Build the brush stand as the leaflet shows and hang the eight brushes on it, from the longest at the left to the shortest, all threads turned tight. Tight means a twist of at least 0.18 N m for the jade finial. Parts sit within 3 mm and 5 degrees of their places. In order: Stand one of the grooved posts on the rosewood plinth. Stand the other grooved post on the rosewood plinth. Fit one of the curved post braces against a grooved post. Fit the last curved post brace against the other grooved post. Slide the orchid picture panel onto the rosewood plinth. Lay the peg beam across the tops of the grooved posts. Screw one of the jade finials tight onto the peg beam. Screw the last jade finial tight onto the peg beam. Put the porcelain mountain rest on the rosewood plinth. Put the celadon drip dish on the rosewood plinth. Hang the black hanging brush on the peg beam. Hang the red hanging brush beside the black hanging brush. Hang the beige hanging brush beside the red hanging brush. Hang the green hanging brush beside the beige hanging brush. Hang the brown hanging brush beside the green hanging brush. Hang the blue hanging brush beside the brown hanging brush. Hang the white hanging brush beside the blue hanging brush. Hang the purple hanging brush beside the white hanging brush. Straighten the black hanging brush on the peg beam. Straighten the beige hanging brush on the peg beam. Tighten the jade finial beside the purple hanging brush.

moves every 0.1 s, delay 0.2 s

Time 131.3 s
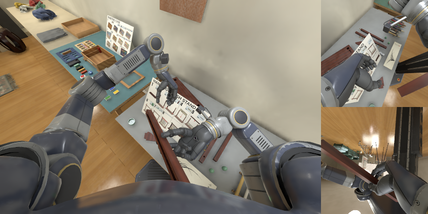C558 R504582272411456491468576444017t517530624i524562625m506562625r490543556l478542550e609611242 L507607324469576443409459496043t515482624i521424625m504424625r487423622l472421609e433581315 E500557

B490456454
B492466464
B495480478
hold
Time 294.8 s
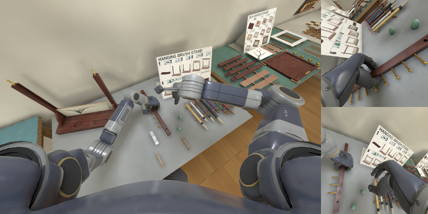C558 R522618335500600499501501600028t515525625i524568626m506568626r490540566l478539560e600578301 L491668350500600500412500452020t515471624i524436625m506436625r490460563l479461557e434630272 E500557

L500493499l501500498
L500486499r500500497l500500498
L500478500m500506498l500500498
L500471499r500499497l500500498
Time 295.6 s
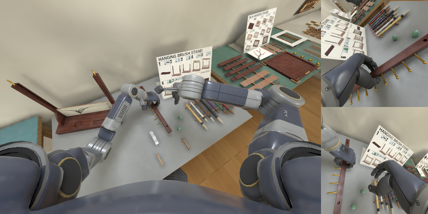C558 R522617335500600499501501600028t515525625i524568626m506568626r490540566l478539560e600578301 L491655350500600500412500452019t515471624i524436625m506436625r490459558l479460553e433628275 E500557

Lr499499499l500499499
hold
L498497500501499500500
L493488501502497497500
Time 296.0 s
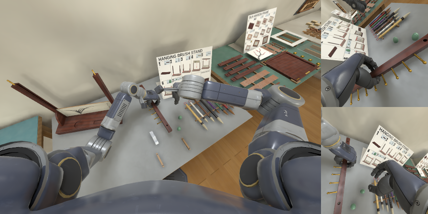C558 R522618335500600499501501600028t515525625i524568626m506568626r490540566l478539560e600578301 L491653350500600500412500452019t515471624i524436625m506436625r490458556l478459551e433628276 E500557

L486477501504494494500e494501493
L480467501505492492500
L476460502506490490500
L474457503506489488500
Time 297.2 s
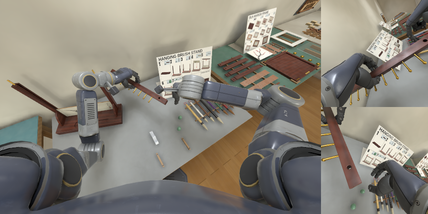C558 R522618335500600499501501600028t515525625i524568626m506568626r490540566l478539560e600578301 L467607356530592527445539426019t515471624i524436625m506436625r490458556l478458551e427628272 E500557

L481451506501490496500
L480452505500489497500
L477454504498488498500
L474455504497488499500
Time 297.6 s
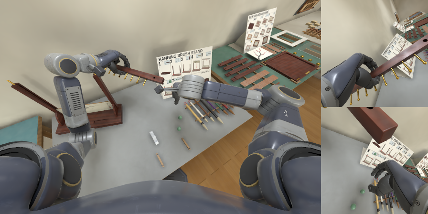C558 R522618335500600499501501600028t515525625i524568626m506568626r490540566l478539560e600578301 L457583360531589533463544418019t515471624i524436625m506436625r490458556l478458551e418616286 E500557

L472456503496488500500
L470458501495488501500
L468463499494488502500
L465473496493489503500
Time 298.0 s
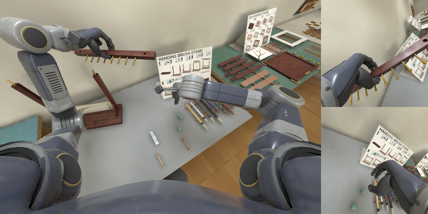C558 R522618335500600499501501600028t515525625i524568626m506568626r490540566l478539560e600578301 L445565362525591533479538410019t515471624i524436625m506436625r490458556l478458551e410599297 E500557

L463485493493490503500e475472495
L459497489493490503500e465478479
L455507485492491504500e461484467
L454512483492492504500e466489464
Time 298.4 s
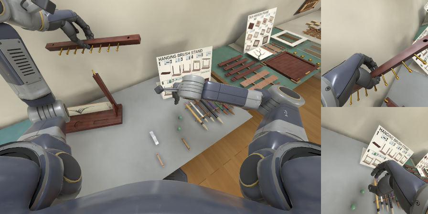C558 R522618335500600499501501600028t515525625i524568626m506568626r490540566l478539560e600578301 L428558359516595526492528404019t515471624i524436625m506436625r490458556l478458551e398587295 E500557

L454514483492492504500e472490465
L455514483492492504500e478492468
L456514483492492503500e481491469
L457513484492492504500e485492473
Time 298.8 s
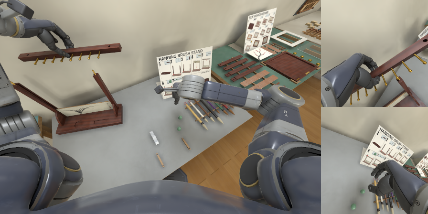C558 R522618335500600499501501600028t515525625i524568626m506568626r490540566l478539560e600578301 L410564353509598517502517401019t515471624i524436625m506436625r490458556l478458551e388583283 E500557

L458513484493492504500e490496479
L465513486494494503500
L474512490495495502500
L485510494497497502500
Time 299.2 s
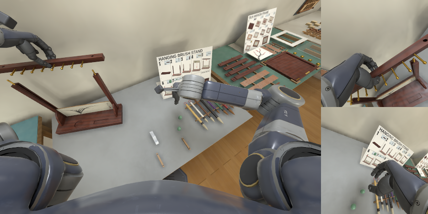C558 R522617335500600499501501600028t515525625i524568626m506568626r490540566l478539560e600578301 L390570347503600506513506401019t515471624i524436625m506436625r490458556l478458551e381580271 E500557

L493509496
L498507498500499501500
L501505498
hold
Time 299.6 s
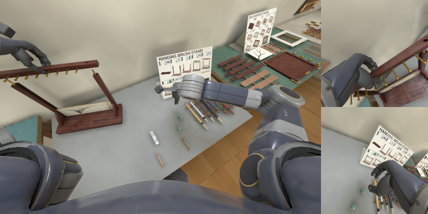C558 R522617335500600499501501600028t515525625i524568626m506568626r490540566l478539560e600578301 L383575344500600502517502401019t515471624i524436625m506436625r490458556l478458551e380583268 E500557

hold
L501498499
hold
hold
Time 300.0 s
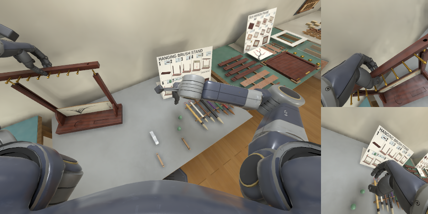C558 R522617335500600499501501600028t515525625i524568626m506568626r490540566l478539560e600578301 L383577344500600502517502402019t515471624i524436625m506436625r490458556l478458551e381584267 E500557

hold
L502498499
L503498499
hold
hold
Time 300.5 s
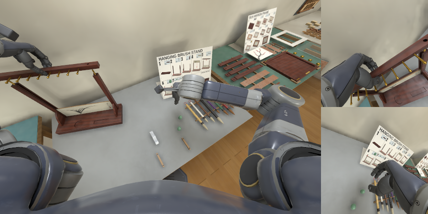C558 R522617335500600499501501600028t515525625i524568626m506568626r490540566l478539560e600578301 L384577344500600502517502402019t515471624i524436625m506436625r490458556l478458551e381584267 E500557

hold
L501499499t500487497i499508498r500499500
L501501499499500500500
L502502499
L502503499
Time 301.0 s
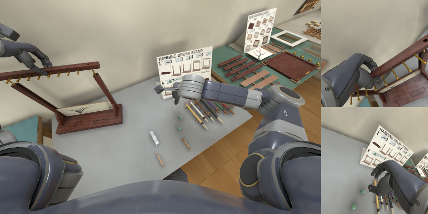C558 R522617335500600499501501600028t515525625i524568626m506568626r490540566l478539560e600578301 L384577345500600502517502401019t515471624i524437625m506436625r490458556l478458551e381584267 E500557

L502503499
L501504499
L501504499
L501498499
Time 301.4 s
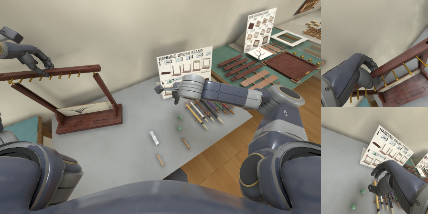C558 R522617335500600499501501600028t515525625i524568626m506568626r490540566l478539560e600578301 L384579345500600502517502401019t514471624i524437625m506436625r490457556l478458551e381585267 E500557

hold
Lt503486496
hold
hold
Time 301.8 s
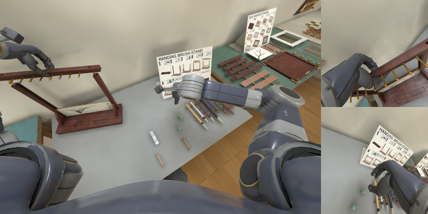C558 R522617335500600499501501600028t515525625i524568626m506568626r490540566l478539560e600578301 L384579345500600501517501401019t514471624i524437625m506436625r490457556l478458551e381585267 E500557

hold
hold
L501498499
L501497499
L501496499500499501500
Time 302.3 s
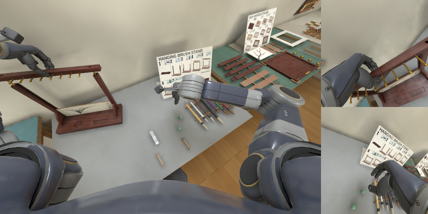C558 R522617335500600499501501600028t515525625i524568626m506568626r490540566l478539560e600578301 L384579345500600501517501401019t515471624i524437625m506436625r490457556l478458551e381585267 E500557

L501496499
L502497499501499500500
hold
L501498498500500500500
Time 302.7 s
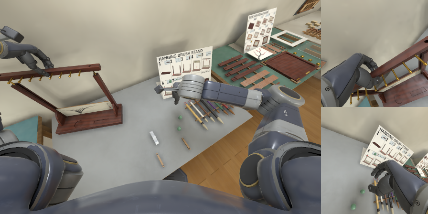C558 R522617335500600499501501600028t515525625i524568626m506568626r490540566l478539560e600578301 L384578345499600501518501402019t515471624i524437625m506436625r490457556l478458551e381585267 E500557

hold
hold
hold
L501498499499500500500
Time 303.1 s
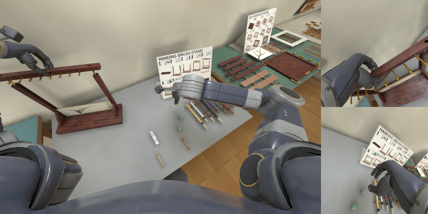C558 R522617335500600499501501600028t515525625i524568626m506568626r490540566l478539560e600578301 L384578345500600502518502402019t515471624i524437625m506436625r490457556l478458551e381585267 E500557

hold
L501498500499500499500
hold
hold
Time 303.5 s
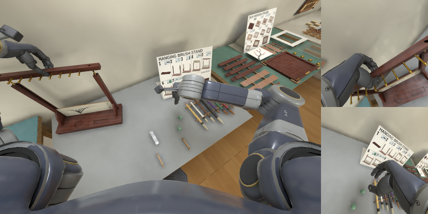C558 R522617335500600499501501600028t515525625i524568626m506568626r490540566l478539560e600578301 L384578345500600501518501402019t515471624i524437625m506436625r490457556l478458551e381584268 E500557

hold
L502499498
hold
L502500498
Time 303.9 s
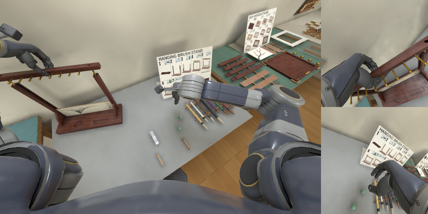C558 R522617335500600499501501600028t515525625i524568626m506568626r490540566l478539560e600578301 L384578345501600500518500402019t515471624i524437625m506436625r490457556l478458551e381584268 E500557

L501500498
L501501499
L501503499
L502504499
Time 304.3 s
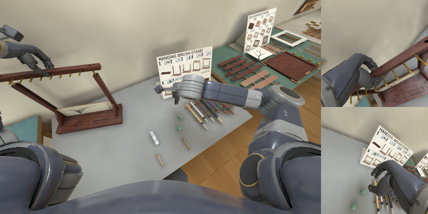C558 R522617335500600499501501600028t515525625i524568626m506568626r490540566l478539560e600578301 L384579345501600500518500402019t515471624i524437625m506436625r490457556l478458551e381585268 E500557

L502503498
L501502498
L501502499
L501502499
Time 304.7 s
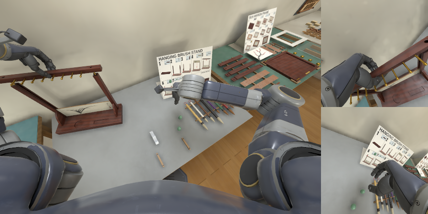C558 R522617335500600499501501600028t515525625i524568626m506568626r490540566l478539560e600578301 L384581345501600500518500402019t515471624i524437625m506436625r490457556l478458551e382586267 E500557

hold
hold
hold
hold
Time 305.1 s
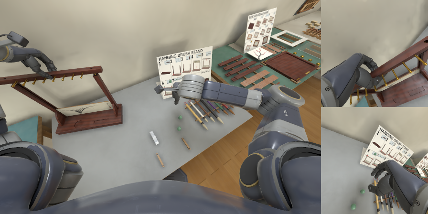C558 R522617335500600499501501600028t515525625i524568626m506568626r490540566l478539560e600578301 L384582345501600500518500402019t515471624i524437625m506436625r490457556l478458551e382587267 E500557

L501499499
L501501499
L501502499501499500500
L501502499
L502502499500500500500
L502503499
